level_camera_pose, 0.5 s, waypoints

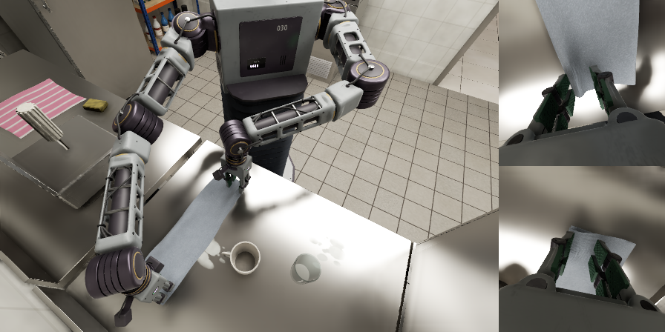R -231 671 70, 0 100 0, -87 0 49, 38. L -31 672 392, 0 100 0, -87 0 49, 38. Camera 705, 1 82 57, 100 -2 0
R442668267500600500413500549038 L492668348500600500413500549038

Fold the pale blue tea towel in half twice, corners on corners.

R447665265500600497413502549062 L497665345500600500413500549062
